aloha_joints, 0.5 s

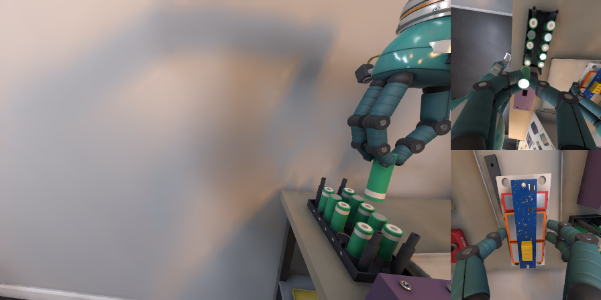R joints 101 61 -98 93 101 -70 -68, 504 -220 110, 0 -1 -100, -47 88 0, 62, tips 0 -39 145, 12 40 146, -12 40 147. L joints 111 27 -86 73 -68 87 9, 467 -32 193, -14 1 -99, 53 -84 -8, 9, tips 0 13 144, 12 -14 146, -12 -13 146. Torso joints 474. Base. Head 33 20. Camera 186 51 266, 79 51 -34, 54 -84 0
[1.934, 0.477, -1.504, 1.268, -1.185, 1.511, 0.150, 0.07, 0.000, 0.013, 0.144, 0.012, -0.014, 0.146, -0.012, -0.013, 0.146, 1.766, 1.063, -1.710, 1.629, 1.764, -1.219, -1.185, 0.49, 0.000, -0.039, 0.145, 0.012, 0.040, 0.146, -0.012, 0.040, 0.147, 0.474, 0.000, 0.000, 0.000, 0.576, 0.347]

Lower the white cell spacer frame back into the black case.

[1.915, 0.497, -1.576, 1.397, -1.324, 1.358, 0.146, 0.00, 0.000, -0.013, 0.130, 0.012, 0.009, 0.135, -0.012, 0.010, 0.135, 1.766, 1.063, -1.710, 1.629, 1.765, -1.219, -1.185, 0.37, 0.000, -0.016, 0.140, 0.012, 0.021, 0.143, -0.012, 0.021, 0.143, 0.474, 0.000, 0.000, 0.000, 0.574, 0.347]
